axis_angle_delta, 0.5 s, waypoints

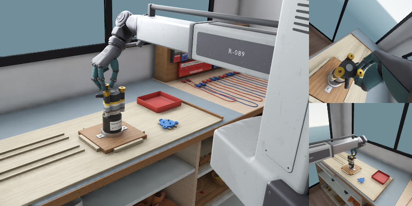R 656 337 198, 0 -2 -100, -40 92 -2, 21, tips 16 31 121, 24 65 123, 6 67 123, -8 29 64, -17 31 57. Base. Camera -399 533 572, 87 -31 -38, -32 -95 3

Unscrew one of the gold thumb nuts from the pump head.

position: -0.1 0.2 0.0; rotation: 0.00 -0.01 -1.00 70.0; gripper: 2.3; thumb: 0.0 -0.2 0.0; index: 0.0 0.1 0.0; middle: 0.0 0.1 -0.1; ring: 0.0 0.1 0.0; little: 0.1 0.0 0.0
base: 0.0 0.0 0.0
